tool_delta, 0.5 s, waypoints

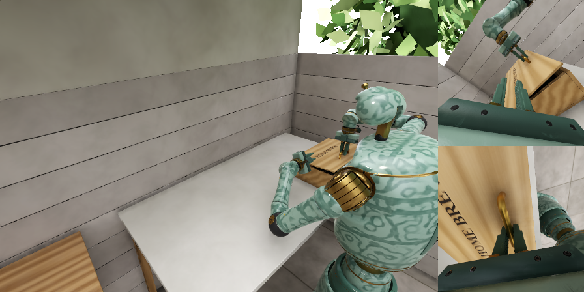R 695 659 1177, -11 98 -15, 61 -5 -79, 12. L 471 616 1072, 79 2 61, 29 87 -40, 19. Base. Camera 827, -2 44 90, 100 5 0

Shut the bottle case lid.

R501499507502500501488 L499500500500500500500 B500500500
